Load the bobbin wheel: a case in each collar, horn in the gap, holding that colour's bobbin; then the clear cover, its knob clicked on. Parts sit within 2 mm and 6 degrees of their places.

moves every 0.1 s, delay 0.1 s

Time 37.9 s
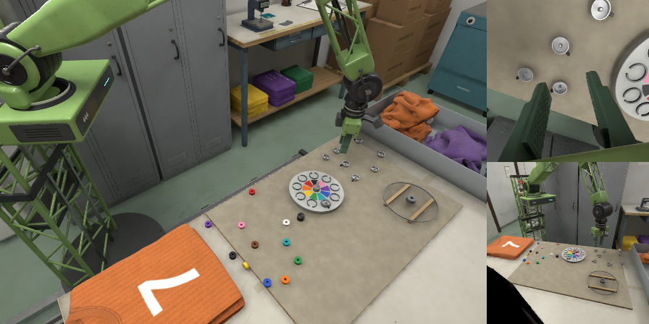C543 R586665443500600500483500401040e517508438

R527500559501469499500
R526501558501469499500
R526507557500469500500
R525513555500471500500
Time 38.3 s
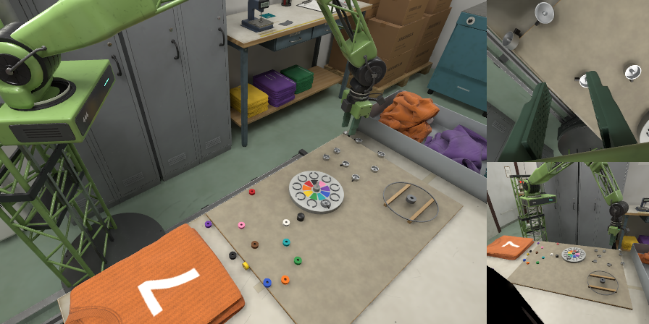C543 R597666468500600500529500404040e519516455

R520523545500476500500
R515529533500482499500
R509526519501490499500
R504518509501495499500
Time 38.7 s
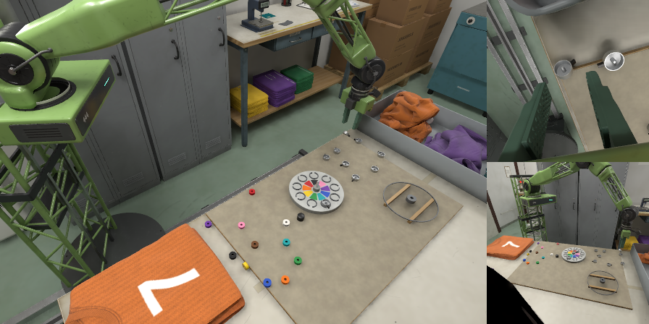C543 R606677487500600500559500419040e523535469

R501508502
R500502500500500500500
hold
hold
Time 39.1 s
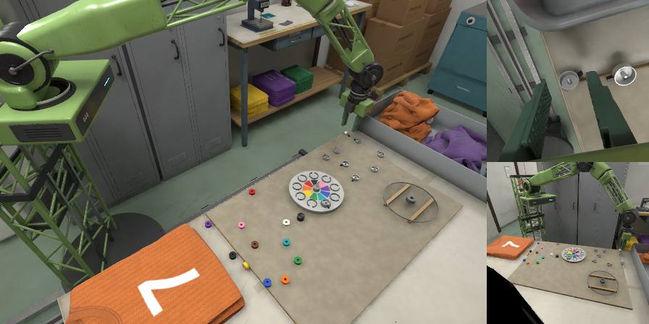C543 R606679487500600500560500420040e523536469

R500507500
R500514500
R500518500
R500515500
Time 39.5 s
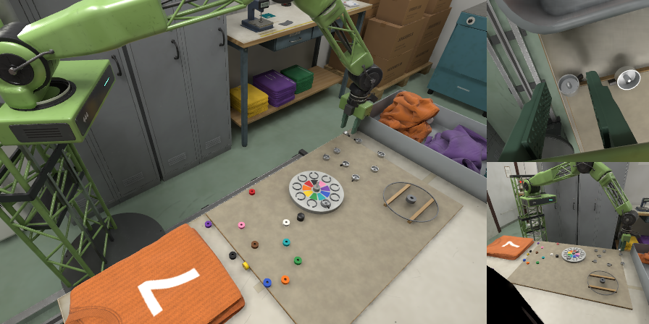C543 R606683487500600500560500420040e524539469

R500509500
R500504501
hold
R500500500500500500478
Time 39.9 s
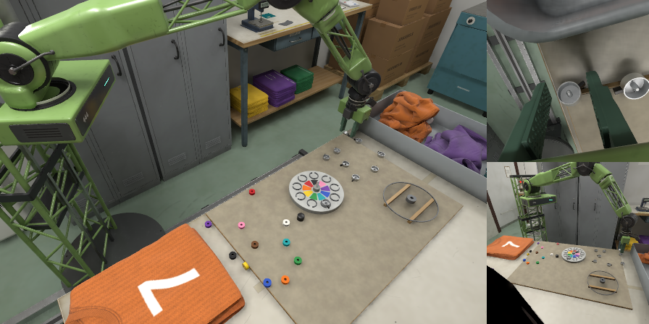C543 R606686487500600500560500420040e525542469

hold
hold
hold
hold
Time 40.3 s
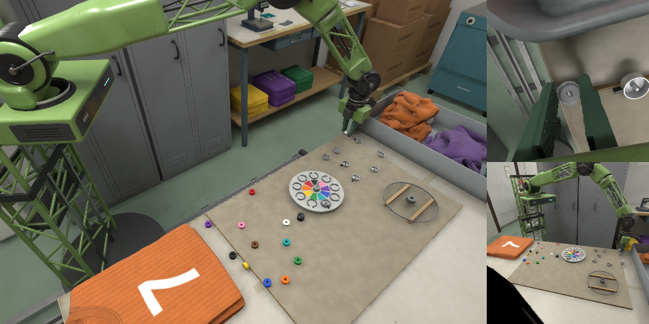C543 R606686487500600500560500420023e525542469

hold
R500500500500500500494
R500496500
R500492500
R500490498
R499492495
R498496488
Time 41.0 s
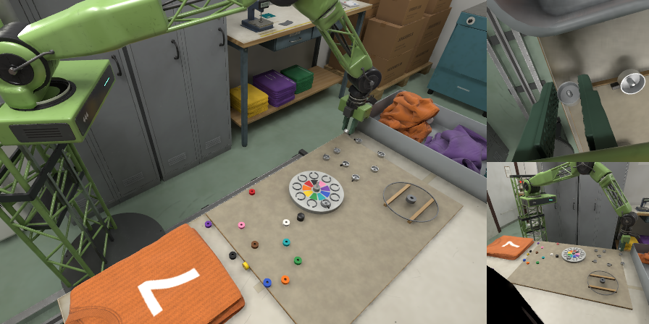C543 R606683487500600500560500420023e524540469

R497499483
R497503485
R497504490500500500523
R498503495
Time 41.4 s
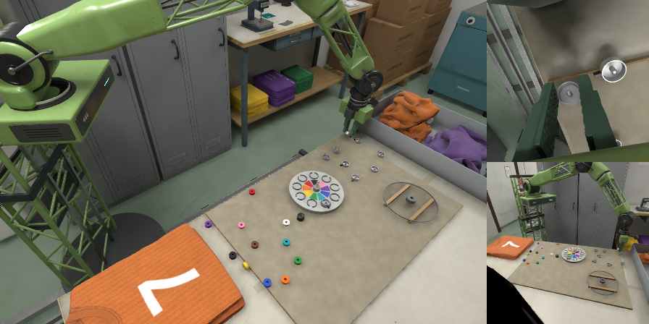C543 R605683481500600500560500420023e524538465

hold
hold
hold
hold
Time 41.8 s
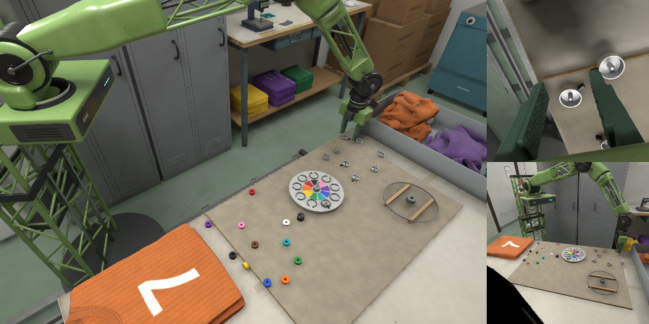C543 R604683480500600500560500420046e524538465

R500499500
R500496500
R500491500
R500486500
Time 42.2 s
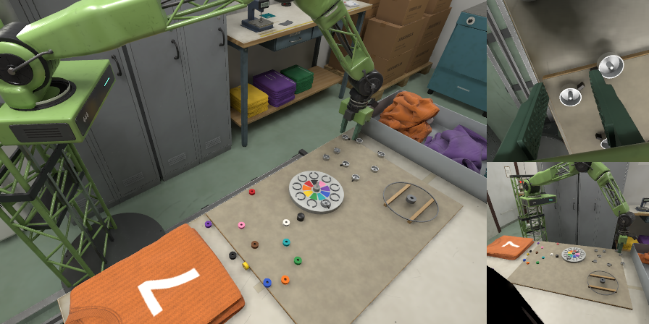C543 R604682480500600500560500420046e524536464

R500484500
R500489500
R500496500
hold
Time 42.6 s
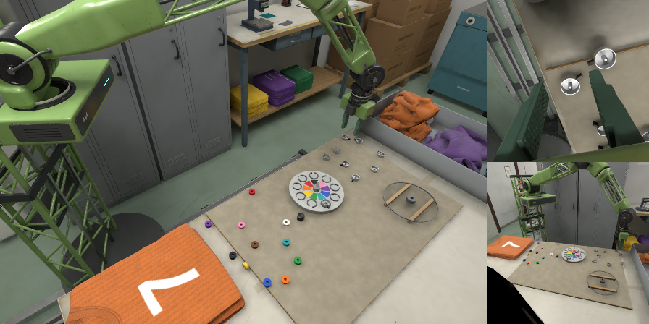C543 R604677480500600500560500420046e523533464

hold
R499500499500507500491
R498500498500517500500
R496500497500528500500
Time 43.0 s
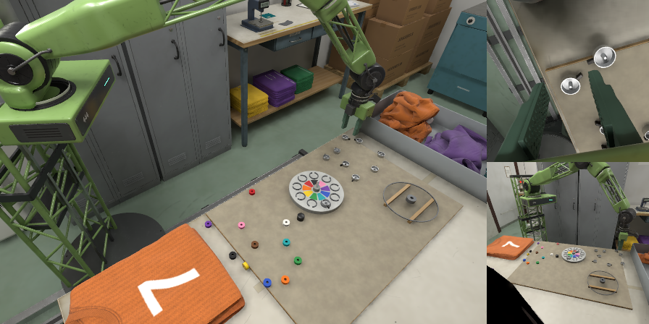C543 R604677480500600500554500416040e523532464

R495500497500537500500
R495500497500540500500
R495500497500538500500
R496501497500530500500
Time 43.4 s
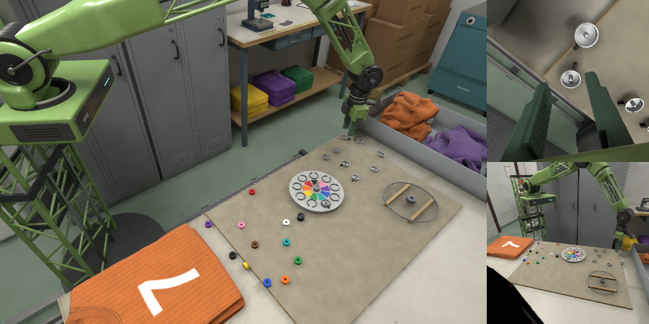C543 R602677478500600500504500400037e523531464

R498504499500517500500
R499505500500507500500
hold
hold
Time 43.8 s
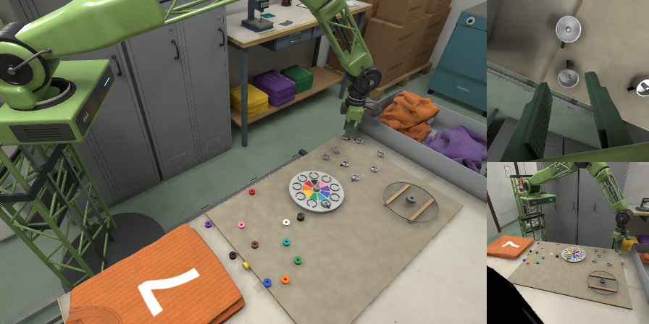C543 R601679478500600500481500402037e523531463

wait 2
R500506500
R500512500
R500515500
R500513500
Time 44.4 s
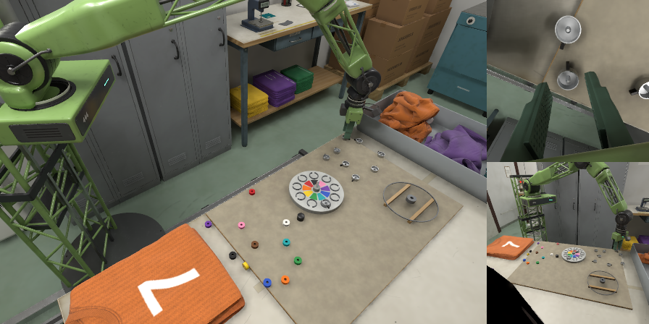C543 R601681478500600500481500402037e523533463

R500509500
hold
R500501500
R500500500500500500481
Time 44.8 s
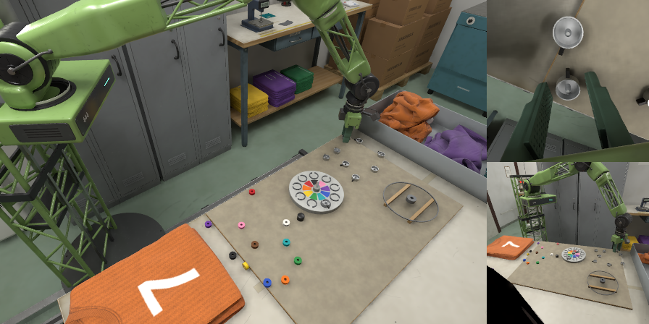C543 R601685478500600500481500402037e524536464

hold
hold
hold
hold
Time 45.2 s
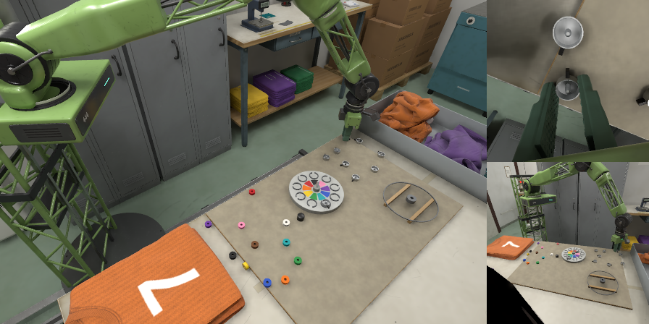C543 R601685478500600500481500402023e524536464

hold
R500500500500500500495
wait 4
R500492500
R500484499
R498473494
R495469487500501500500
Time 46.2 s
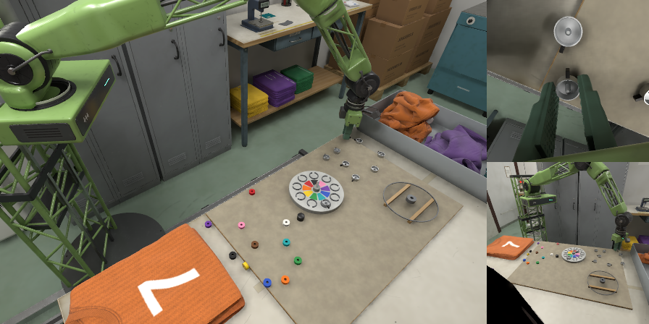C543 R601682478500600500481500402023e524534463

R490475474
R486486463500502500500
R483496452500503501500
R480498445500503501500
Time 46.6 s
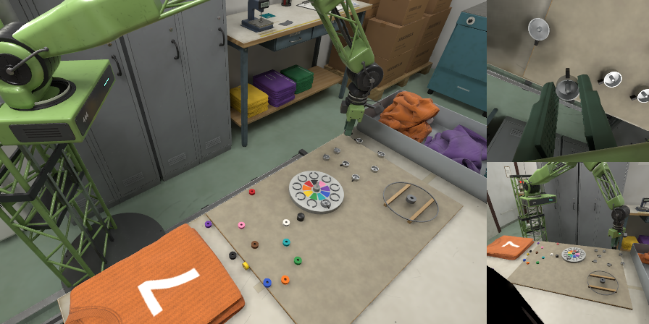C543 R597672468501600500480500402023e521522456

R479499442500503500500
R478500442500503500500
R478501443500503500500
R478500443500503501500
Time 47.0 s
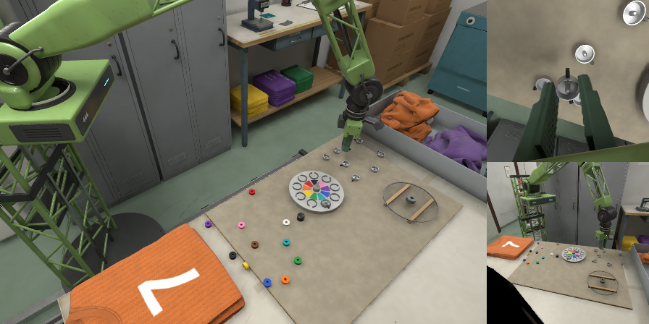C543 R588672444501600500475500403023e520515440

R478499443500503501500
R479500443499503500500
R480500444499503500500
R480500448500503500500
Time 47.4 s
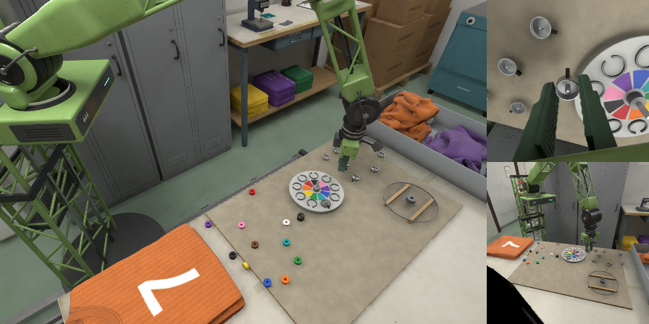C543 R578672416500600500470500404023e517509419

R484501457
R488503468500501500500
R494506482499501501500
R497509492
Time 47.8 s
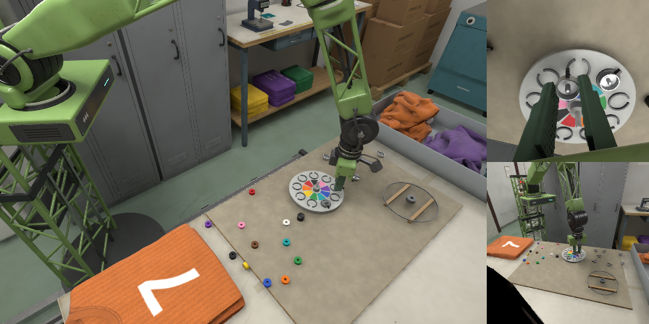C543 R572672400500600501468501405023e516509408

R499507498
hold
hold
hold
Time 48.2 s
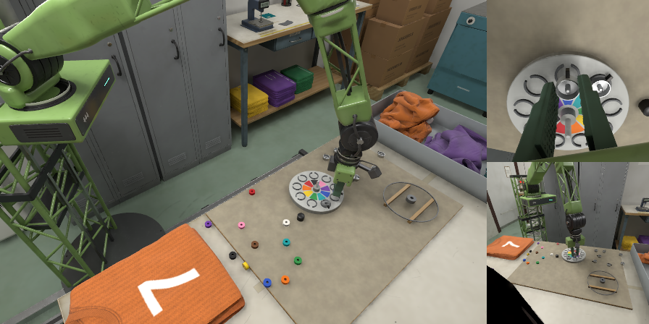C543 R572675399500600500468500405023e516510408

R500506501
R500511501
R500513500
R500510500
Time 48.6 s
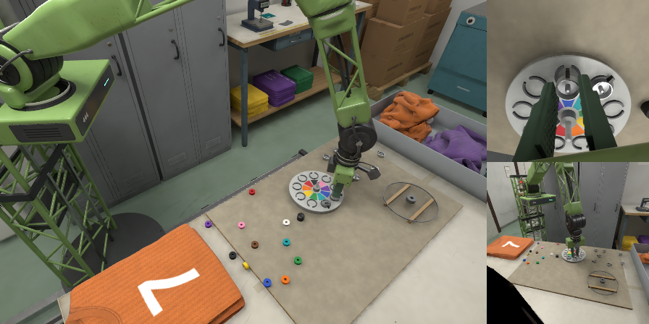C543 R572677399500600500468500405023e517512408

R500507500
R500505500
R500503500
R500503500
